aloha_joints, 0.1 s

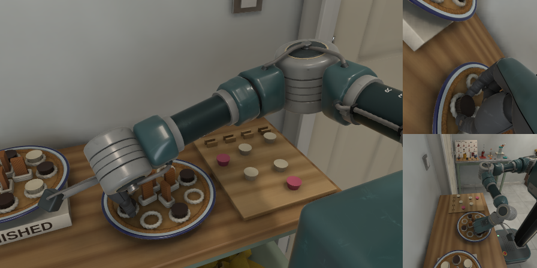R joints 88 -3 -100 95 -131 93 -89, 488 172 50, 5 -21 -98, 99 10 3, 16, tips 15 24 124, 15 66 126, 7 45 62, -10 43 56, -22 42 51. Torso joints 671. Base. Camera 0 232 528, 76 -33 -56, -40 -92 0
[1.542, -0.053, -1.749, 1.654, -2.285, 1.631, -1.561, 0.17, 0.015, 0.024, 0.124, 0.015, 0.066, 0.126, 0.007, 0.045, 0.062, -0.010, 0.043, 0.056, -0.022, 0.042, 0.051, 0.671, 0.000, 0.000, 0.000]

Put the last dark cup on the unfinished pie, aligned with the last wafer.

[1.520, -0.051, -1.743, 1.651, -2.307, 1.638, -1.568, 0.19, 0.015, 0.022, 0.124, 0.015, 0.067, 0.125, 0.007, 0.045, 0.062, -0.011, 0.043, 0.055, -0.021, 0.041, 0.052, 0.674, 0.000, 0.000, 0.000]
